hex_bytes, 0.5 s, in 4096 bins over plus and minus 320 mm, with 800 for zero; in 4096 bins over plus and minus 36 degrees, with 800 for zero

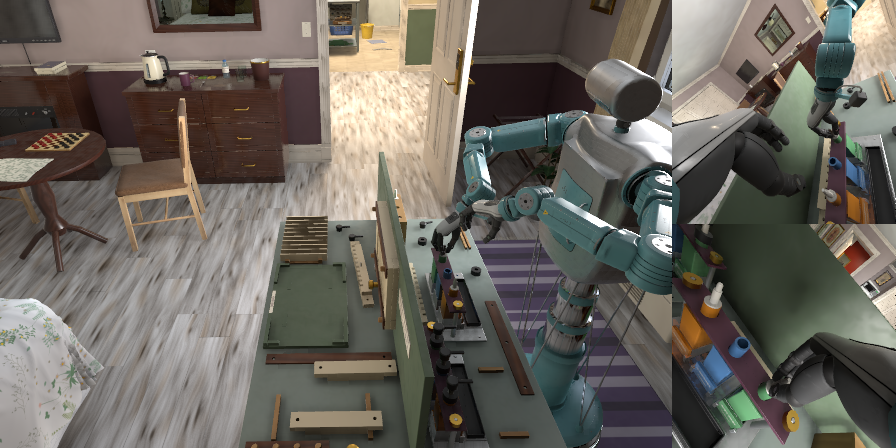R 341 892 1231, -2 100 3, -97 -1 -26, 4, tips 15 34 125, 21 54 126, 4 53 126. L 379 711 1063, -13 98 16, 63 21 -75, 49, tips 15 -15 124, 21 -79 125, 4 -79 125. Base. Camera 1050, -1 54 84, 100 2 0

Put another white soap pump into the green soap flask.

800800800800800800E877FE7CC80B8058238057FD81C8058008008008008008007D4800800800800800800800800800800800800
